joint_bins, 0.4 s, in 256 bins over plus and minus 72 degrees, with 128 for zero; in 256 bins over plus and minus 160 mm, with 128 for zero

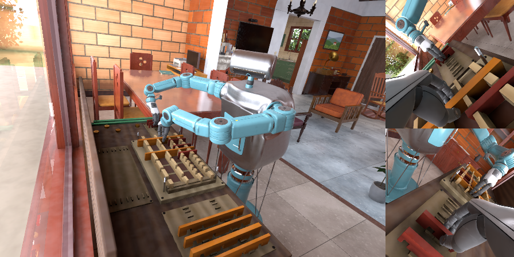R joints 101 74 -104 79 131 -75 -96, 462 -429 18, 0 0 -100, 0 100 0, 6, tips 15 36 125, 24 57 126, 6 57 126. L joints 92 -5 -88 67 91 -52 -24, 500 -175 32, 3 -2 -100, 0 100 -2, 11, tips 15 -33 124, 23 -60 125, 6 -60 125. Torso joints 203. Base. Camera 907 827 586, -47 -79 -40, -88 46 13

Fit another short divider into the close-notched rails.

130 129 130 129 127 125 131 0 129 131 127 128 126 128 128 126 127 128 128 128 128 128 128 128 0 128 128 128 128 128 128 128 128 128 128 128 128 128
